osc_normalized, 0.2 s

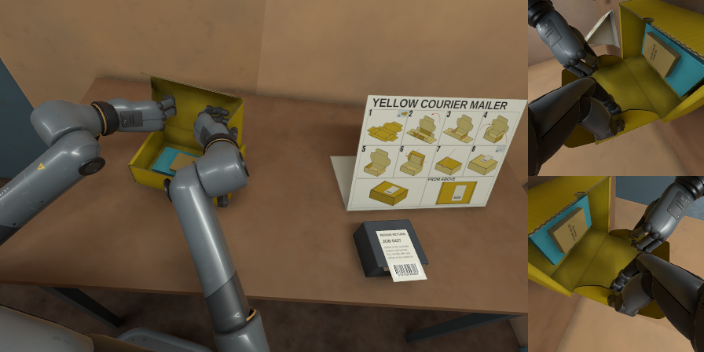R 591 -62 171, 88 -23 -42, 26 97 1, 2, tips 17 33 122, 24 48 123, 6 54 123, -14 64 121. L 592 114 168, 88 21 -42, -23 97 0, 6, tips 17 -31 122, 24 -47 124, 6 -60 123, -14 -68 120. Base. Camera 124 -216 654, 60 7 -80, 25 -96 11

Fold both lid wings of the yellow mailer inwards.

[-0.045, -0.005, -0.031, -0.004, -0.015, -0.003, 0.99, 0.003, 0.007, 0.001, -0.007, -0.009, 0.002, 0.000, 0.000, 0.000, 0.001, -0.007, -0.006, -0.041, 0.002, -0.034, 0.008, -0.012, 0.004, 1.00, -0.001, -0.013, -0.004, -0.006, 0.013, -0.007, 0.000, 0.010, -0.005, 0.000, 0.000, 0.000, 0.000, 0.000, 0.000]
